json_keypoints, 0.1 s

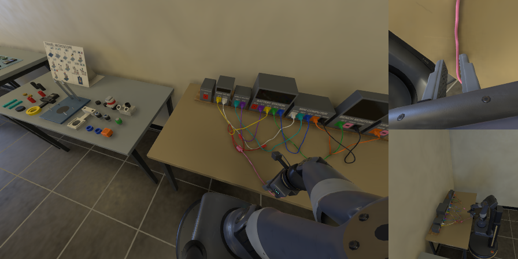R 243 -68 30, 8 13 -99, 82 -57 -1, 20. Base. Camera 11 176 593, 58 19 -79, 31 -95 0
{"arm": {"points": [233.0, -83.6, 148.4, 226.2, -56.8, 29.9, 259.1, -79.8, 29.7]}, "base": [0.0, 0.0, 0.000]}

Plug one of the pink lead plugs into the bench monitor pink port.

{"arm": {"points": [235.0, -90.4, 177.7, 233.2, -61.2, 59.6, 263.7, -87.4, 59.5]}, "base": [0.1, 0.0, 0.000]}
